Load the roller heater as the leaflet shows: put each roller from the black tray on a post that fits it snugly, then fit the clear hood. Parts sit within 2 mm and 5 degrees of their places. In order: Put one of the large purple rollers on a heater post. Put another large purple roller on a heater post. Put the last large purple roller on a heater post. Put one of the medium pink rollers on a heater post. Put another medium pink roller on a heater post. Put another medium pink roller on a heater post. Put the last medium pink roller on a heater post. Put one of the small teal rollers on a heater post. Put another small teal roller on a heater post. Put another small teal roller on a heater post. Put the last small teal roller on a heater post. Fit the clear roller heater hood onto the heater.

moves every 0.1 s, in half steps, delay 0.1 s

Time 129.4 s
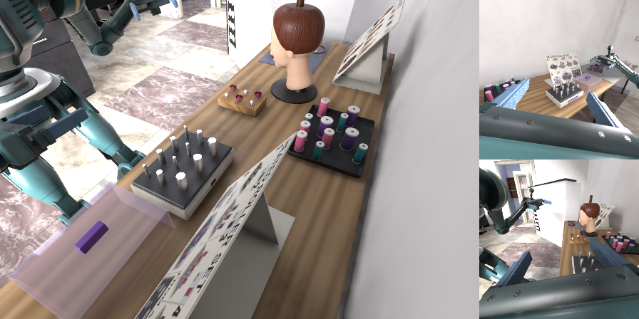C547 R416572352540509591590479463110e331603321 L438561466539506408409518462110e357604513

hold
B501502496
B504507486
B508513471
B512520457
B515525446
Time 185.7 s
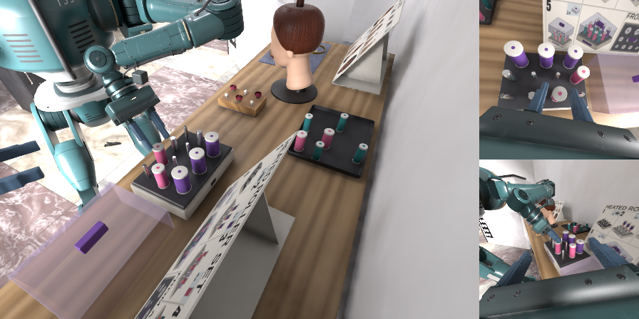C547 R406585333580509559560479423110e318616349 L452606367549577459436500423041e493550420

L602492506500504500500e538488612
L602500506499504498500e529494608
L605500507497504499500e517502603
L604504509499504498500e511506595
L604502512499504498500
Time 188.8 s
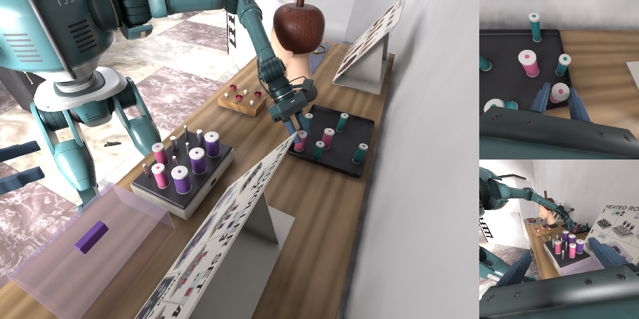C547 R407585333580509559560479423110e318616349 L549626391545574450426500433034e498556483

L502500499500500500488
hold
hold
hold
L497488499
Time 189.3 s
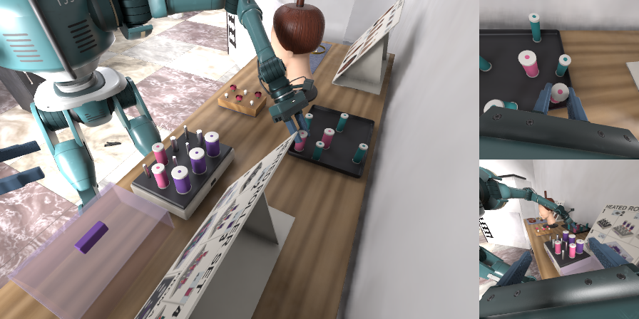C547 R407585333580509559560479423110e318616349 L549626391545574450426500433028e498556483

L497466499500500500493
L497436499500502500500
L492410498500506500500
L479404496500516500500
L462412494500528500500
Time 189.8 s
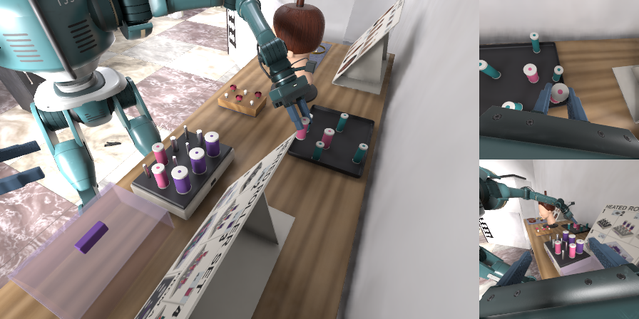C547 R407585333580509559560479423110e318616349 L547610391544574449424500435028e496554487

L448432490500536500500
L439450491500538500500
L434466489500540500500
L431480491500538500500
L431490491498538501500
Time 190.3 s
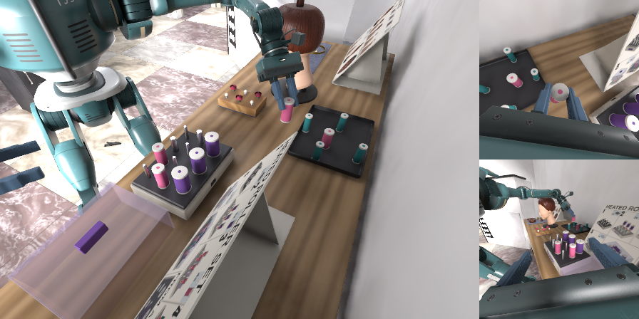C547 R407585333580509559560479423110e318616349 L532596389525574437407501464028e493554494

L432496493498538501500
L432498493501538502500
L432500493501538502500
L432500493500538500500
L433502495500538500500
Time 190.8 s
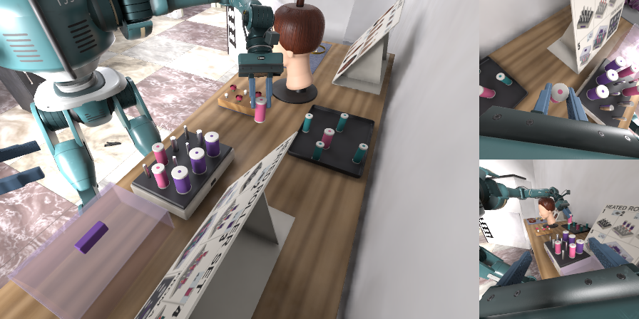C547 R407585333580509559560479423110e318616349 L513595387501574433400501499028e492554496

L431500496500538500500
L428500495500538500500
L426500496500538500500
L424500495501538502500
L419502496501538502500
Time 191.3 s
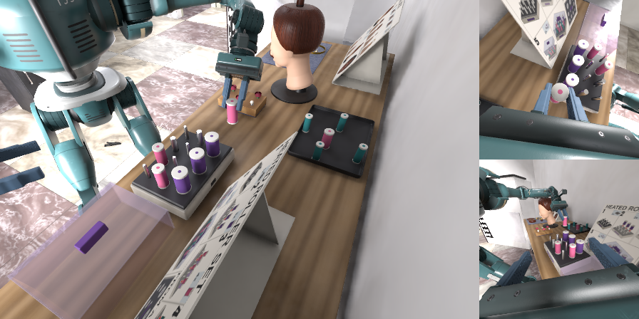C547 R407585333580509559560479423110e318616349 L493595386478574437406501534028e492554495

L412506495500538500500
L415506496500532500500
L431508496500520500500
L455506498500510500500
L481502499
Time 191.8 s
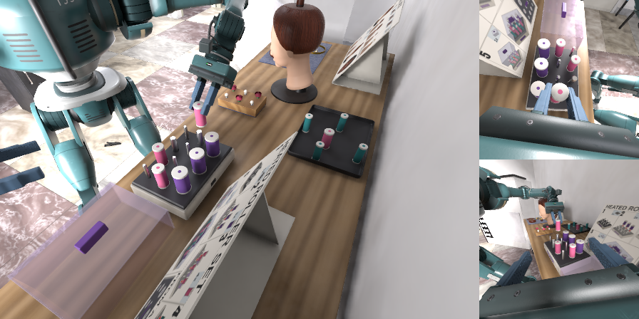C547 R407585333580509559560479423110e318616349 L472596384462574445419501558028e495553490

hold
L500500500
hold
L500508500
L500520500
L500524500
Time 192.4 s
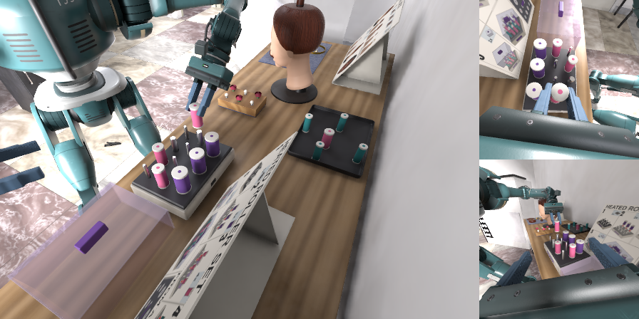C547 R407585333580509559560479423110e318616349 L471598384461574445419501559028e495553490

L500522500
L502520499
L500518500
L500512500
hold
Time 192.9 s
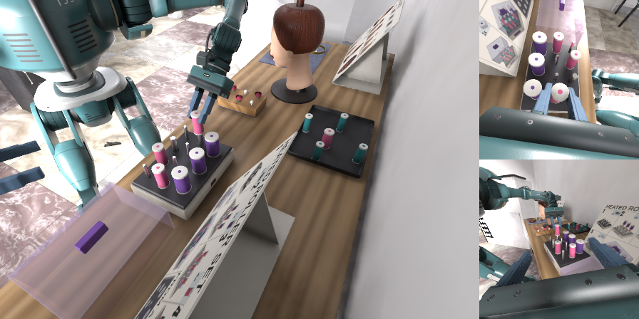C547 R407585333580509559560479423110e318616349 L471603384461574445419501559028e495554489

hold
hold
L500516500
L500530500
L500540500
L500542500
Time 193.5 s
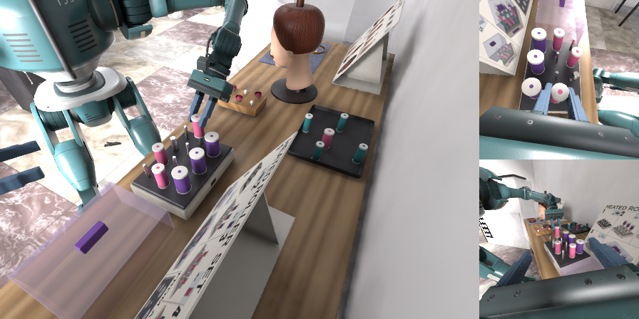C547 R407585333580509559560479423110e318616349 L471607384461574446419501559028e496555488

L500534500
L500522500498500501513
L500510500
hold
hold
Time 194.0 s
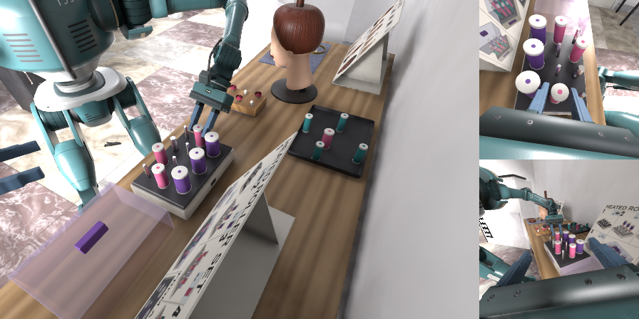C547 R407585333580509559560479423110e318616349 L471615384461574445419501559041e496556487

hold
hold
L504472507
L513444511
L543444510500492500500
L570460506500484500500
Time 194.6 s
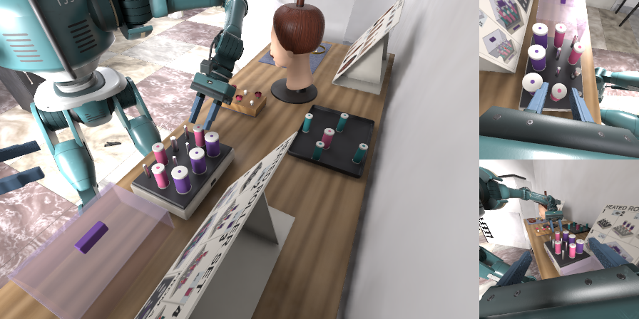C547 R407584333580509559560479423110e318616349 L474607386462574445419501558041e495555490

L581478504500474500500
L576494505500468500500
L571500503500466500500
L568502503498464501500
L565502504497464499500
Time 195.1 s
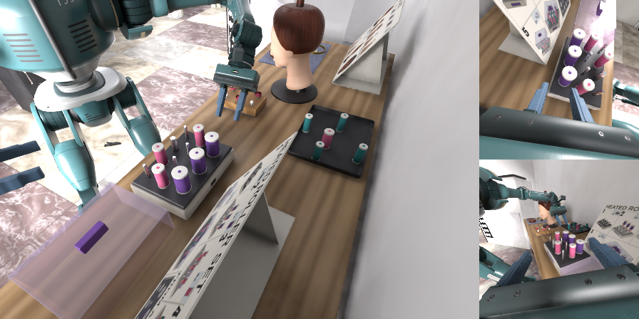C547 R407585333580509559560479423110e318616349 L494603387477574436406501534041e492554495

L562500504499464498500
L560500505499464498500
L559502503499464498500
L558502504499464498500
L556500505498464501500
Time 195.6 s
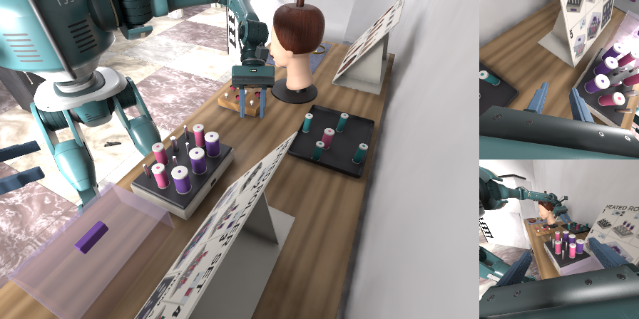C547 R407585333580509559560479423110e318616349 L511603388501573431400502501041e491554498

L556500505498464501500
L556502505499464498500
L554502506499464498500
L555500508499464498500
L557500507500464500500
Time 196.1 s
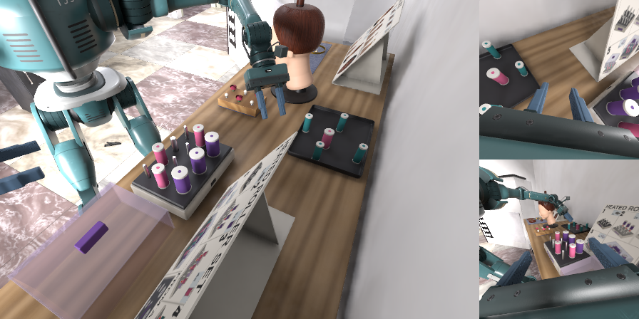C547 R407585333580509559560479423110e318616349 L526604389524572434405501468041e491554497

L558502508498464501500
L558502508497462499500
L558500508499462498500
L559502510500464500500
L562506511500464500500
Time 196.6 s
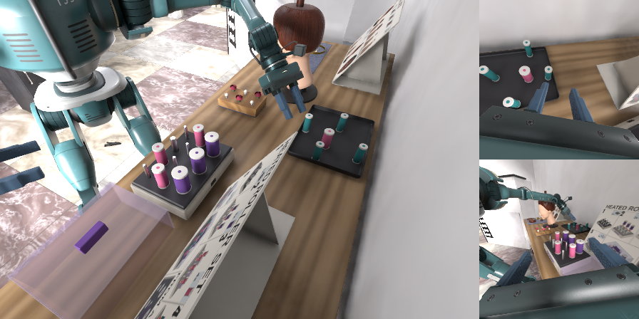C547 R407585333580509559560479423110e318616349 L542604392545571445422501437041e493555493

Re500500500 L564512512499464498500e515496470
L566518511499464498500
L569526511499464498500
L565540513500466500500
L556538509500478500500
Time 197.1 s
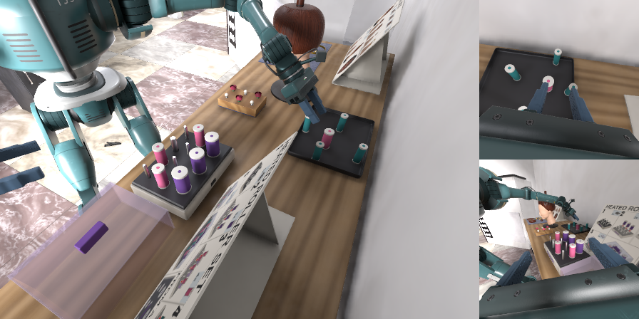C547 R407585333580509559560479423110e318616349 L560609395560570463447500415041e497555484

L538530506
L521518504
hold
hold
hold
L505516497
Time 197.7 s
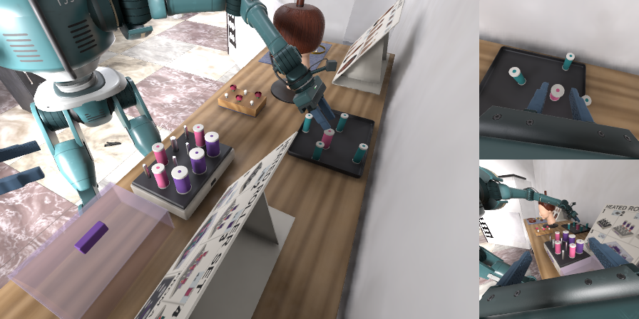C547 R407585333580509559560479423110e318616349 L567614396562570466452500412041e499556479

L512532493
L514544492
L512544493497498499493
L509534495
L503522498500500500500
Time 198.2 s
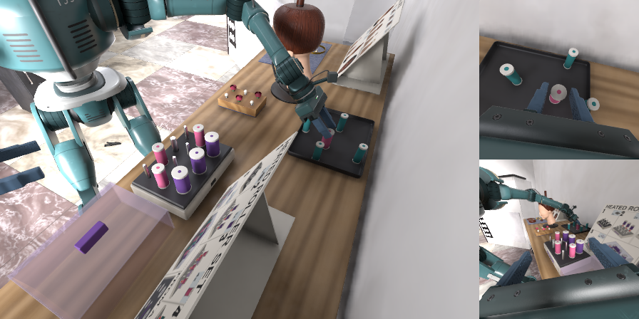C547 R407585333580509559560479423110e318616349 L570623394563570466453500412041e500559474

L500510500
L500504500
hold
L500500500500500500488
hold
